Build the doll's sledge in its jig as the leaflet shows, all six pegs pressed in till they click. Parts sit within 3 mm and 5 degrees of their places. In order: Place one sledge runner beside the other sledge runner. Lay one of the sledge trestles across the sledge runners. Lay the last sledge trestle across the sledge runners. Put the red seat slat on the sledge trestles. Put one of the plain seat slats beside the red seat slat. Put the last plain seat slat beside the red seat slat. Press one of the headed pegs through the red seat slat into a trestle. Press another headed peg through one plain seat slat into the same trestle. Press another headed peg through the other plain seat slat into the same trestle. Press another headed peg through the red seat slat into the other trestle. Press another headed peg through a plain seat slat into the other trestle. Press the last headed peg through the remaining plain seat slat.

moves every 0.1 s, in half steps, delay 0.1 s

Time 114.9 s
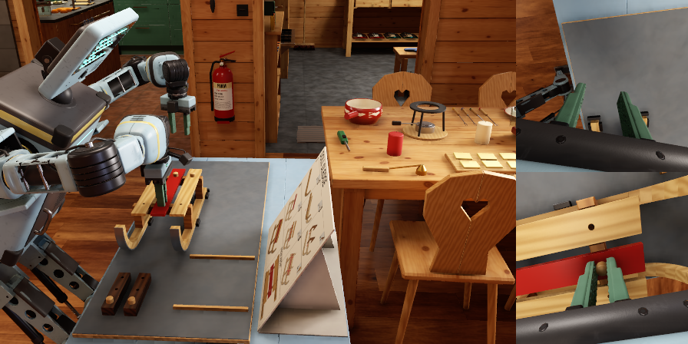C525 R431666562501600500494501400014e416604486 L429652665500600500592500460044e384613726

hold
hold
hold
R500486498
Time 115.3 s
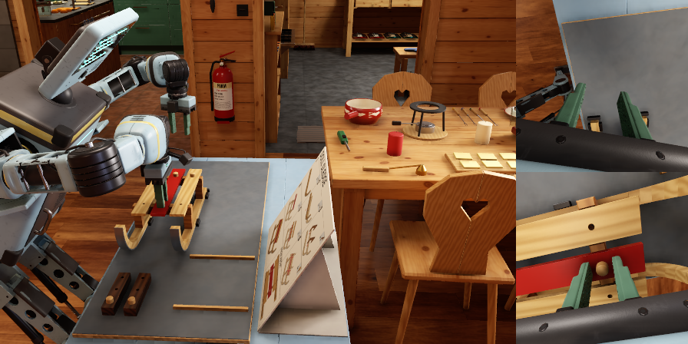C525 R431666562501600500494501400028e416604486 L429652665500600500592500460044e384613726

R497466494
R495454466
R494454430
R495474398e436500413
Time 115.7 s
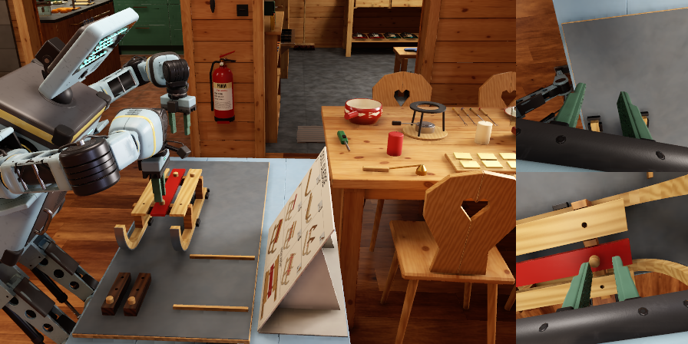C525 R430657554501600501494501400028e411601479 L429652665500600500592500460044e384613726

R494500382e426516408
R491514376e415530405
R491518376e410536414
R493518374e405536424
